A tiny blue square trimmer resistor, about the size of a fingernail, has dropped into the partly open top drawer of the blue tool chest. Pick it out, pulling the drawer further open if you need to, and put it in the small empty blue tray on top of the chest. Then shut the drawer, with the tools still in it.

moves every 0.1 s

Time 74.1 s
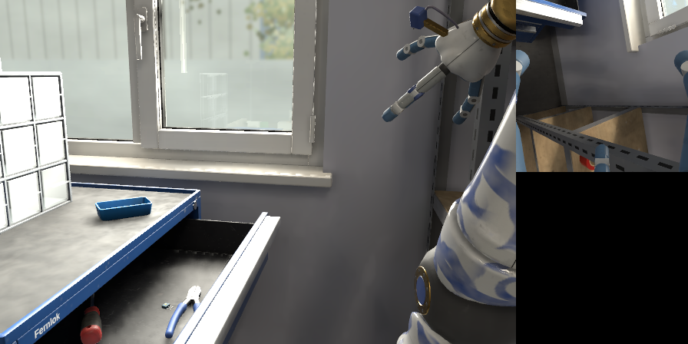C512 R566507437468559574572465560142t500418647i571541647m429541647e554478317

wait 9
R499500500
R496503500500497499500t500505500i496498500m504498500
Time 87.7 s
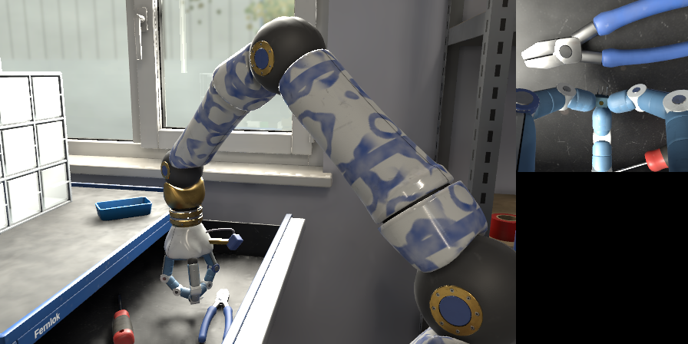C512 R470601450505600499431503428008t500485633i512508633m494503631e509495397

R502451499
R502447499501504503500
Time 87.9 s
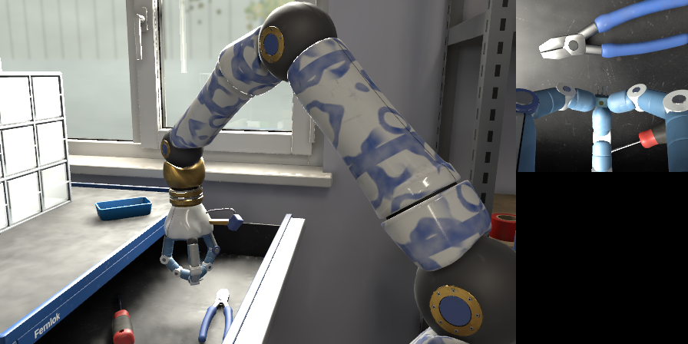C512 R470591450504600499430503428008t500485633i512508633m494503631e512490394

R502447500502507506500
R502449501502510508500
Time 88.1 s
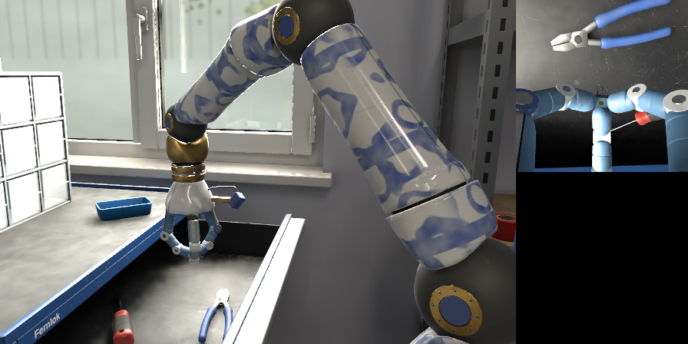C512 R471580449500600501427501432008t500485633i512508633m494503631e517486390

R499451502503513510500m500499500
R493457506504514511500
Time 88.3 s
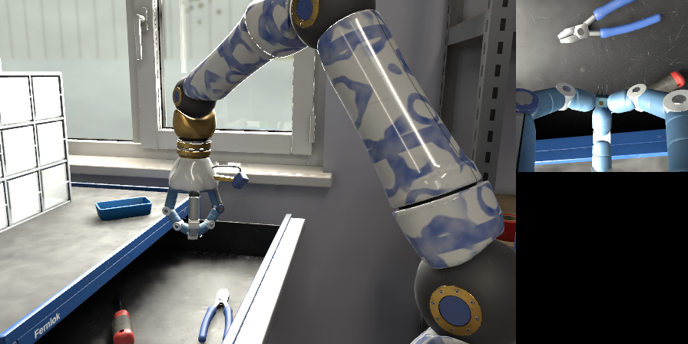C512 R471569450493600503421497439008t500485633i512508633m494503631e521481387

R486465512504514511500
R476476522503513511500
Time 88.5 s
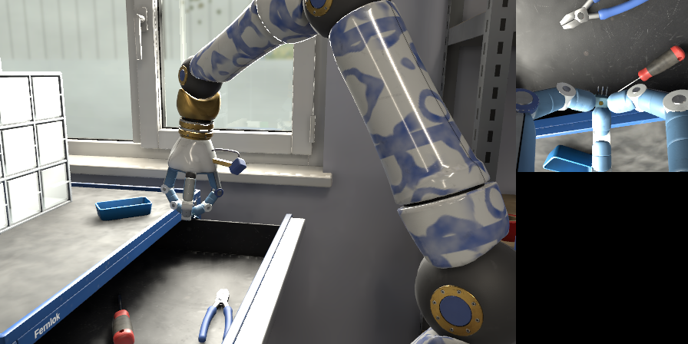C512 R468562452486599508416492447008t500484633i512508633m494503632e524480385

R469485529504513511500
R464495533504512511500
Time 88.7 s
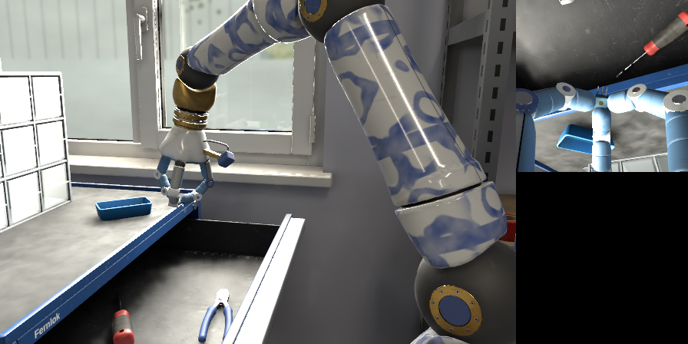C512 R462558458479597512412487455008t500484633i512508633m494503632e522482387

R461500534504511510500
R460503536503511509500
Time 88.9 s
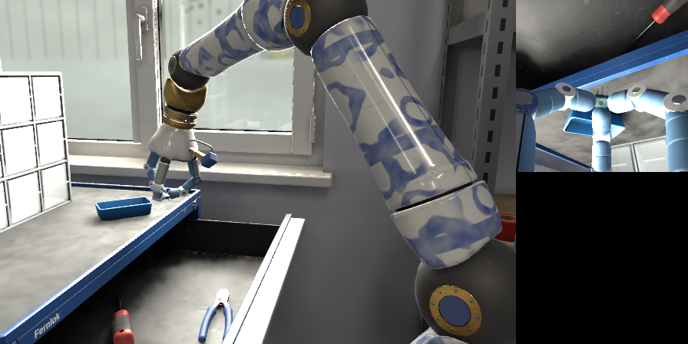C512 R453558466474595516410481462008t500484633i512508633m494503632e517486391

R460504536503510509500
R460505536504510510500i496493496m500501500
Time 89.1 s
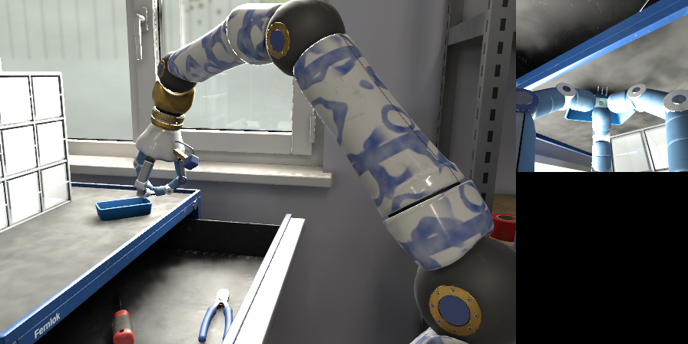C512 R445558473469593520408477468008t500484633i512508633m494503632e512492396

R461505535504510509500
R463504532504510509500
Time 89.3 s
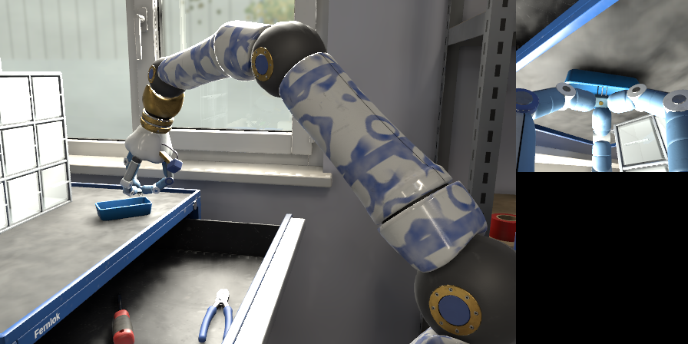C512 R437559481465591524408472474008t500484633i512508633m494504632e508499401

R467504529503508508500
R476503522503506506500i496494497m503498498
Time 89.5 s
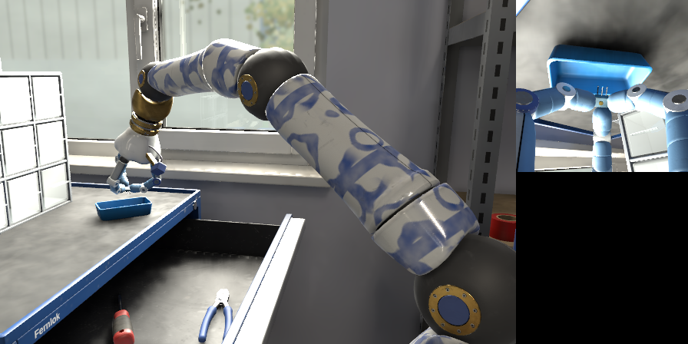C512 R430559487462588528408467479008t500484633i512508633m494504632e504506405

R484503516502504504500
R492501508m502499498
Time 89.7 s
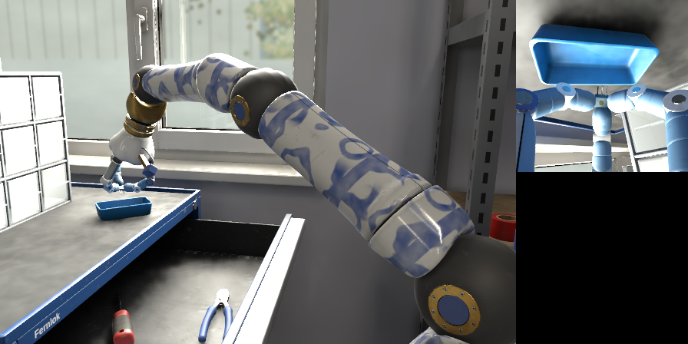C512 R426560490461587531408465482007t500484633i512508633m495503631e502512408

R497501503501501501500i497495497m500500499
hold
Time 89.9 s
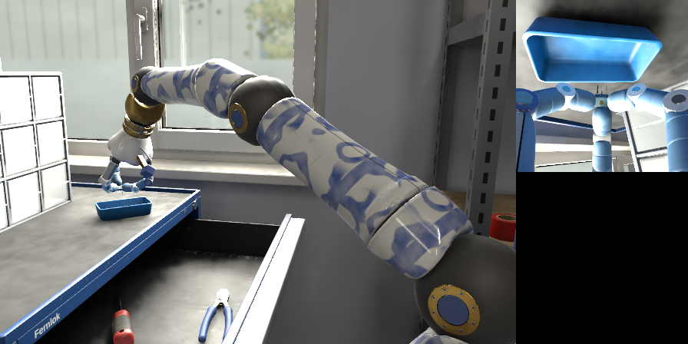C512 R426560491461586531408465482007t500484633i512508633m495503631e501513409

Rm500500501
R500500499t500503498i497496497m500499500
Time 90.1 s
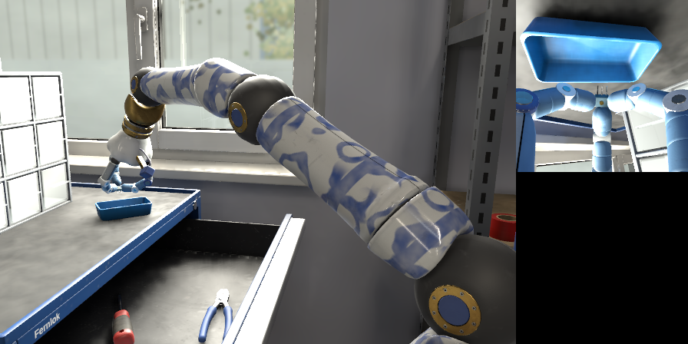C512 R426560491460586532408464482008t500484633i512508633m495503631e501513408

R500504497498500500500
R499510495495500500500
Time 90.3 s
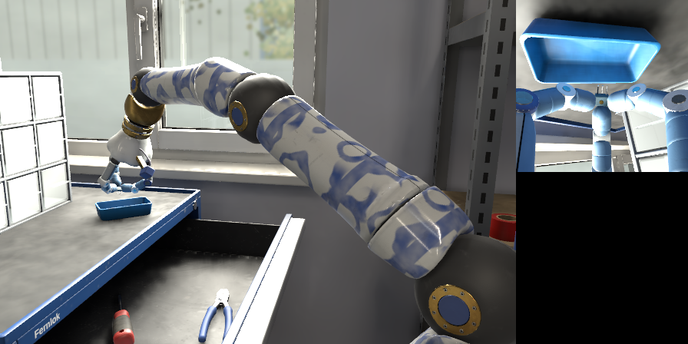C512 R426560491460586531408464483007t500484633i512508633m495503631e501513408

R499515494494499500500
R499516494495499500500
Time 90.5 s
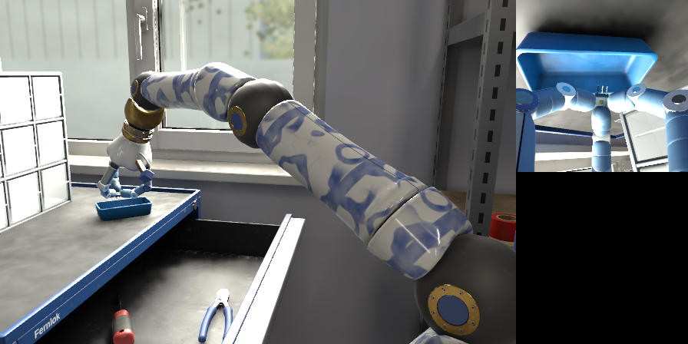C512 R425564489460588527408463484007t500484633i512508633m494503631e501515409

R500515496
R500512498498500500500
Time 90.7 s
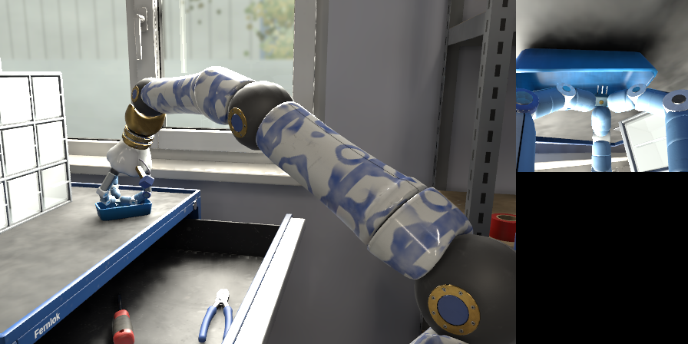C512 R425567488460588525408463484007t500484633i512508633m494503631e501515410

R500507499
hold
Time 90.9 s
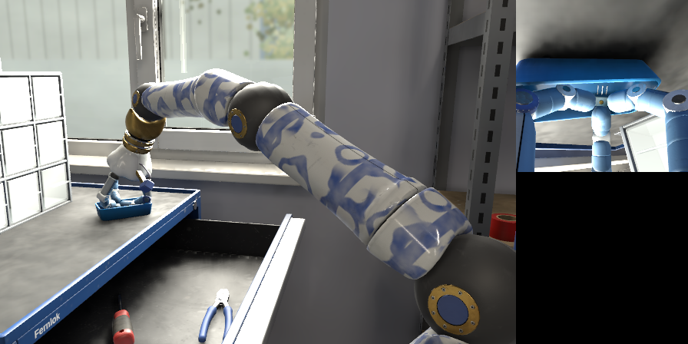C512 R425569488460589524408463485007t500484633i512508633m494503631e501516410

hold
hold
Rt500502499i499498499
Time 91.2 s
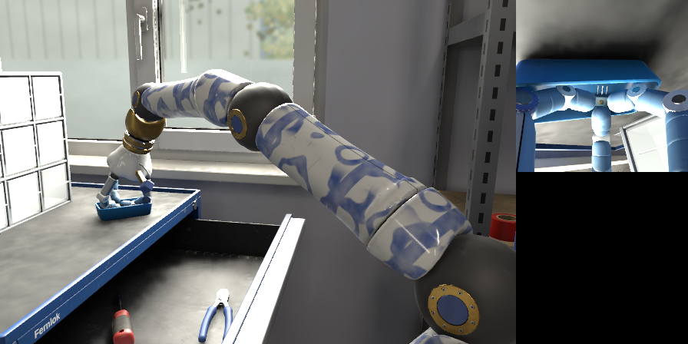C512 R425569488460589524408463485007t500484633i512508633m494503631e501516410

Rt500501500i499500500
Rt500499500i501501500m499501500
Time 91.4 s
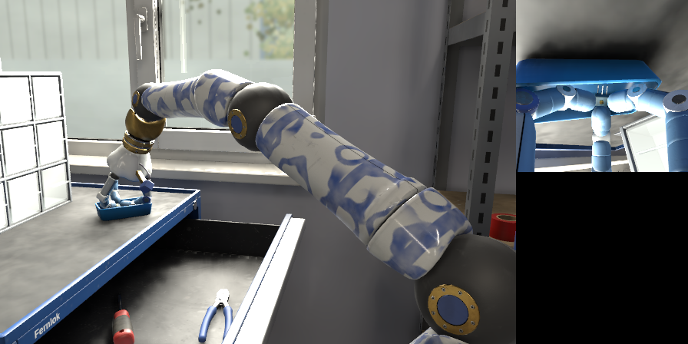C512 R425569488460589524408463485008t500485633i512508633m494503631e501516410

Rt500498500i502501500m498501500
Rt500497500i503501500m497502500
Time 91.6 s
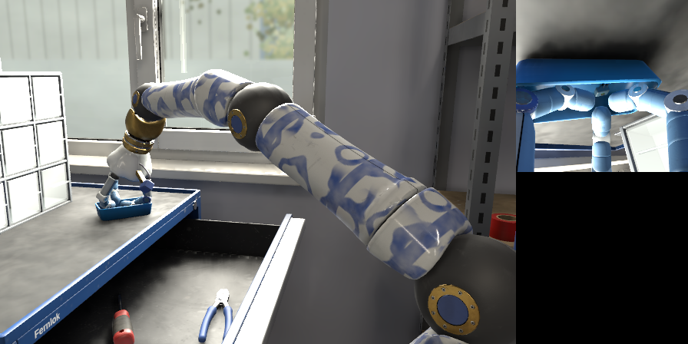C512 R425569488460589524408463485010t500483633i513509633m493503631e501516410

Rt500497500i503501500m492505501
Rt500499500m492505502
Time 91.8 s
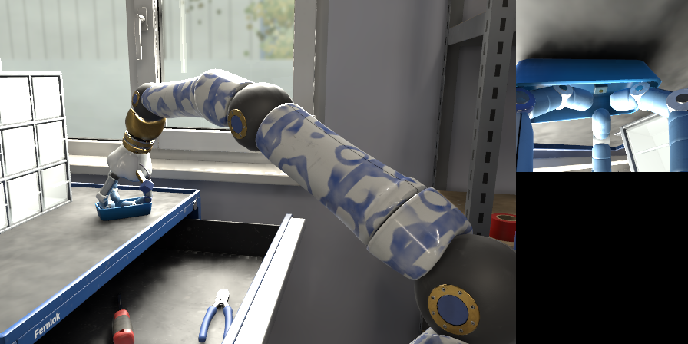C512 R425569488460589524408463485015t500481633i515509633m490506631e501516410

hold
hold
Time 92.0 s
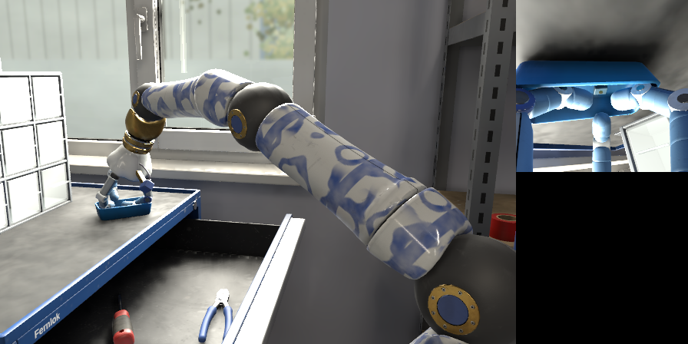C512 R425569488460589524408463485019t500482633i515510633m486508632e501516410

Ri500500499
hold
hold
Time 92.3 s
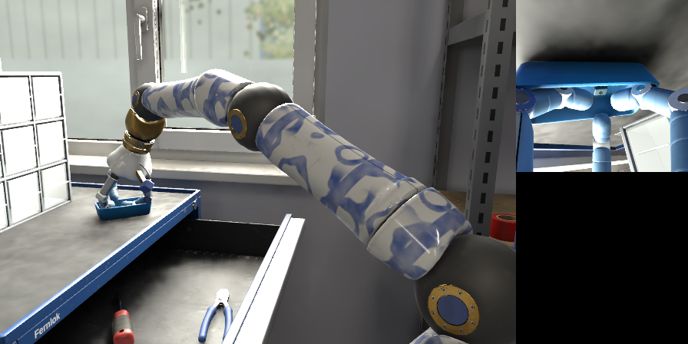C512 R425569488460589524408463485019t500482633i515509632m485508633e501516410

R500492500501500500500m499501500
R501484500501500501500
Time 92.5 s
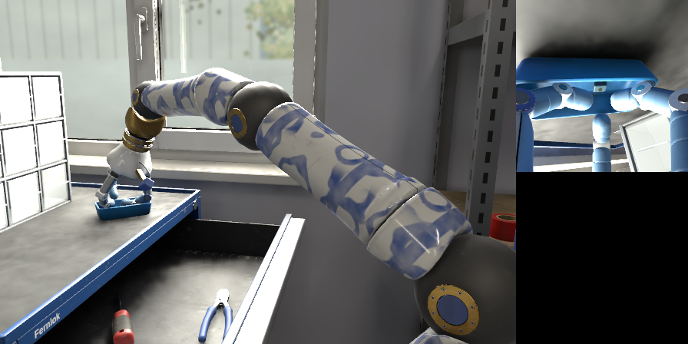C512 R425567488460588524408463484019t500482633i515509632m485509633e501515410

R505479498501500501500
R512479495501500501500
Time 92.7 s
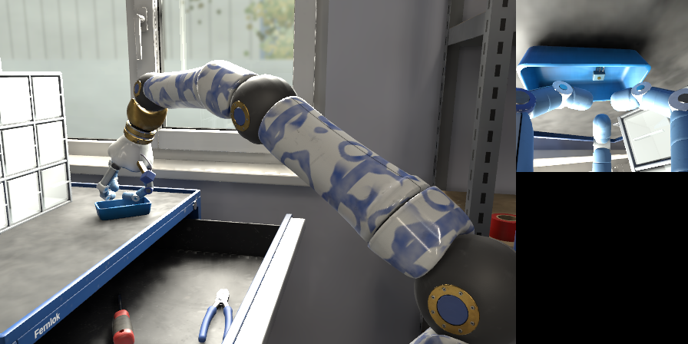C512 R427562488459588525409462484020t500482633i515509632m484509633e502513409

R525479489
R538483484500501500500
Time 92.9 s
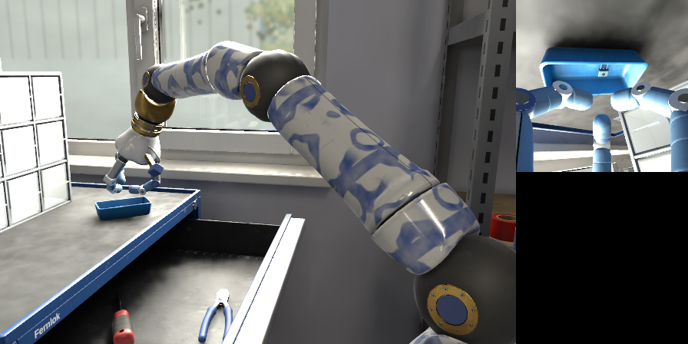C512 R432558485459587526409462484020t500482633i515509632m484509633e506505406

R547490480498502500500
R550497480496503500500
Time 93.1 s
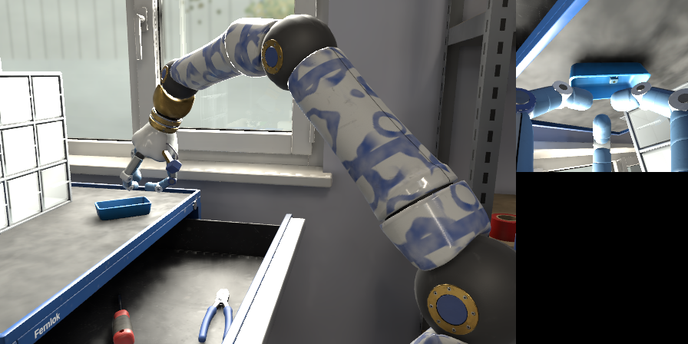C512 R442557481458587525409461486020t500482633i515509632m484509633e512494400

R552503480495504500500
R551506480494504499500
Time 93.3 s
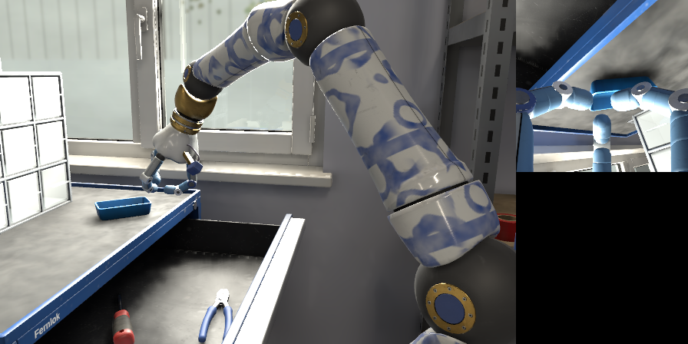C512 R453558477459588524409460490020t500482633i515509632m484509633e519487395

R551507479494504499500
R551507480494504499500
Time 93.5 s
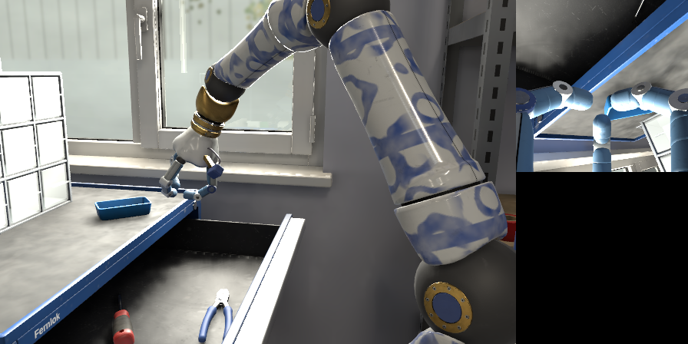C512 R463559472459589522409459494020t500482633i515509632m484509633e525482391

R552507480494504499500
R551506480494504500500
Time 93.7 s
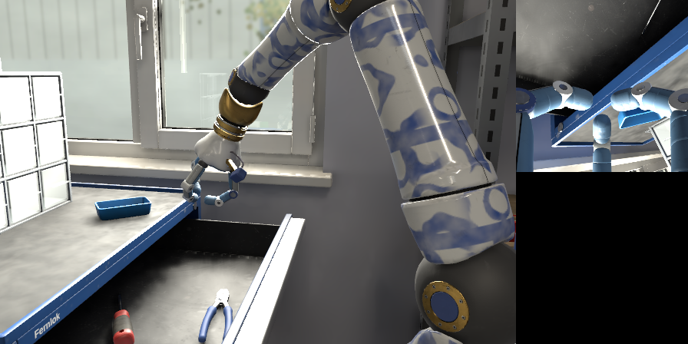C512 R474560468460589520409459499020t500482633i515509632m484509633e531478387

R551506480494504500500
R552507480494504499500
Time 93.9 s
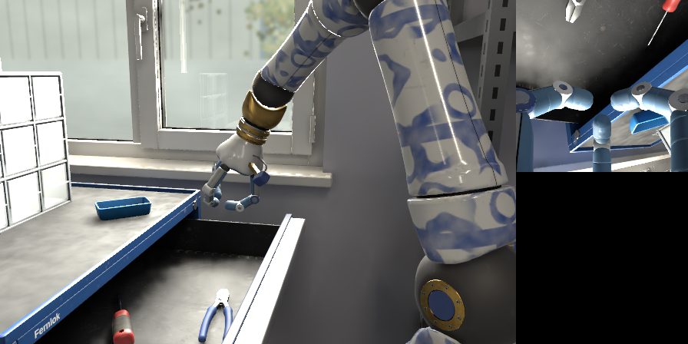C512 R485562463460590518409459503020t500482633i515509632m484509633e537475383

R551507481494504499500
R551507481494504499500
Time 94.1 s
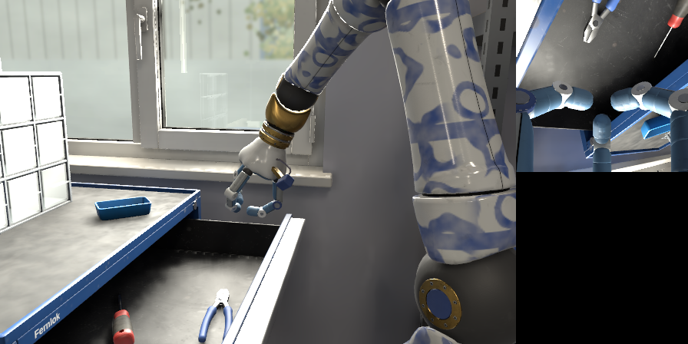C512 R495563459460590515409459507020t500482633i515509632m484509633e541473379

R552507481495504500500
R551507481494504500500
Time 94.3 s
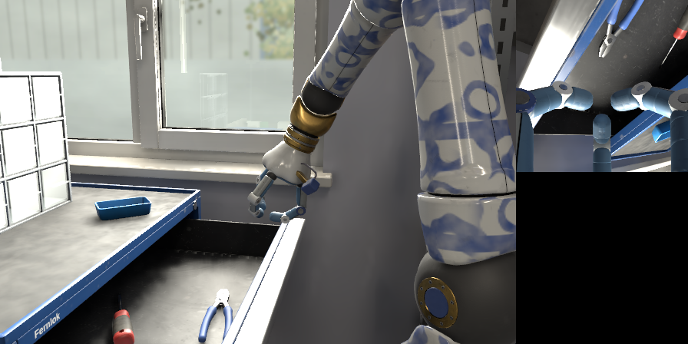C512 R506565454460591514410458511020t500482633i515509632m484509633e545472376

R550509481494504499500
R547513483495504499500
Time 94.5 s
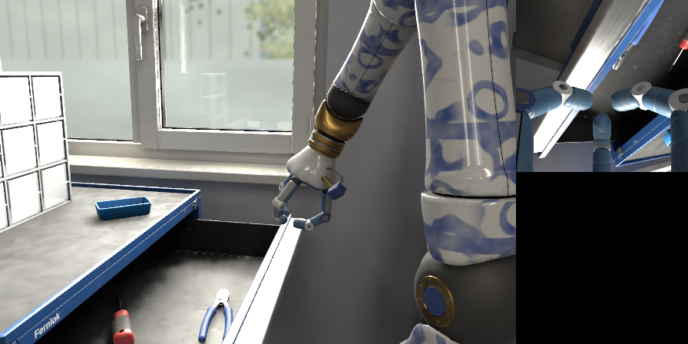C512 R516567450460591512410459515020t500482633i515509632m484509633e548471373

R539522486496503500500
R531531489496503500500
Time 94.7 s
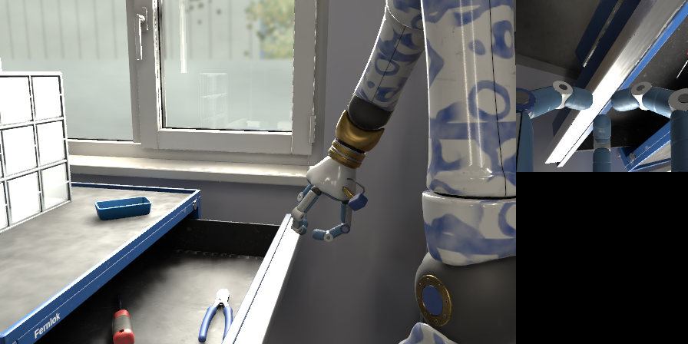C512 R524572447460591510411459518020t500482633i515509632m484509633e549471372

R520537493
R510539496
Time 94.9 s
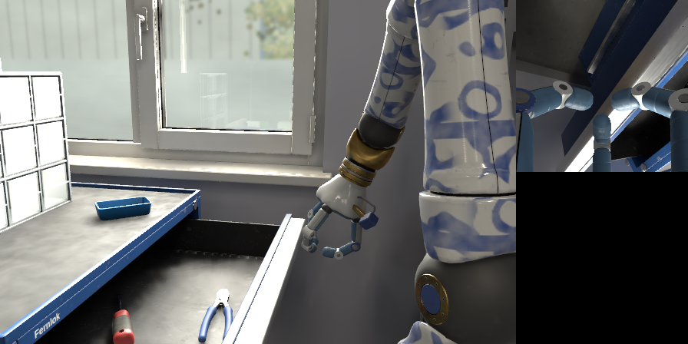C512 R528580446460591509411459520020t500482633i515509632m484509633e549472376

R501538499
R495534501
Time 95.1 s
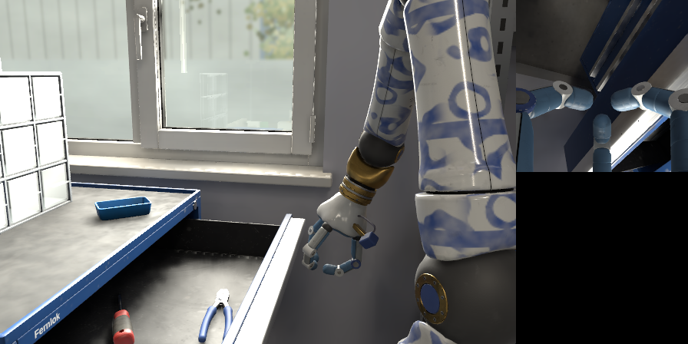C512 R527588446460591509411459520020t500482633i515509632m484509633e548473381

R488522502
R482510504
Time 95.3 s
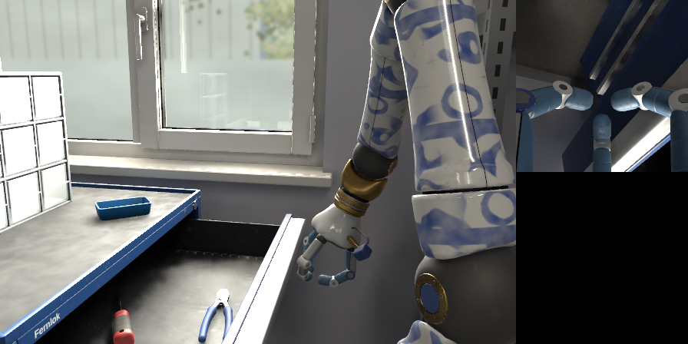C512 R524592446461591509411460520020t500482633i515509632m484509633e546475386

R476502505
R472500505
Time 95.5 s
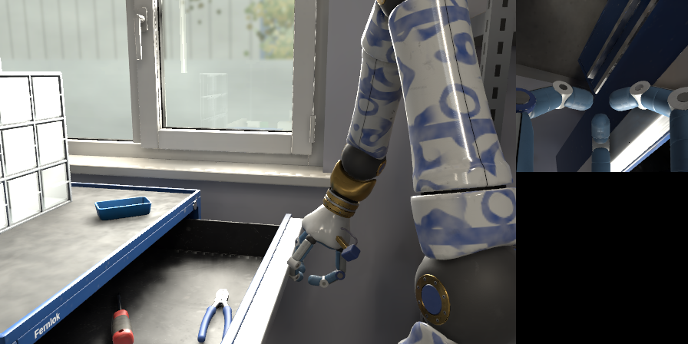C512 R520592448461591509411460520018t500482633i515507632m484507632e545475387

R466500506500500501500
R461500508
